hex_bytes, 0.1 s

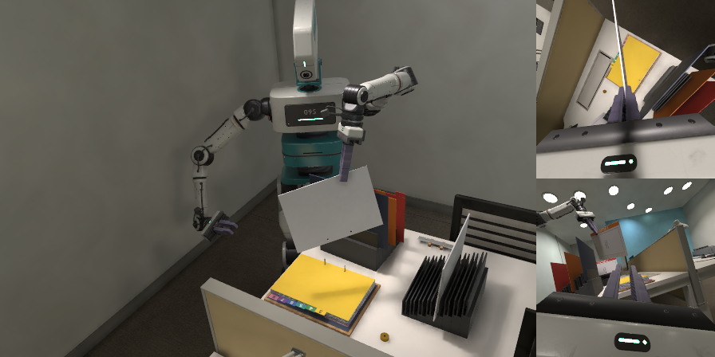R -256 1038 1437, 62 -35 -70, -58 39 -71, 20. L 161 726 1229, -20 94 -27, -10 25 96, 3. Base. Camera 1891, -5 50 87, 99 11 0

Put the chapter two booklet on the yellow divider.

85673173C87280B778D7F8C88E983C79484289AFF0800800800
